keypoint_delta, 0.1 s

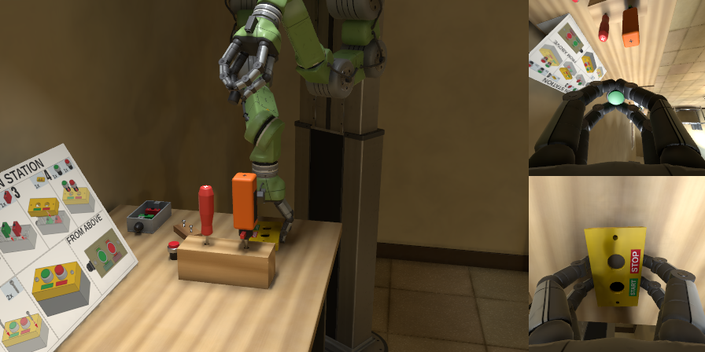R 1 560 1266, 1 100 1, -99 1 11, 62, tips 18 -39 146, 18 39 146, -18 39 146, -18 -39 146. L -51 190 1122, -33 77 -55, 87 3 -49, 0, tips 19 4 146, 18 -9 146, -18 -9 146, -18 6 146. Base. Camera 579, 0 31 95, 100 0 0

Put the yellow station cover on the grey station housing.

R500477501484500499514500497t500523495i500466491m500466491r500535491 L500500500t500493496i500511495m500512494r500487494 B500500500
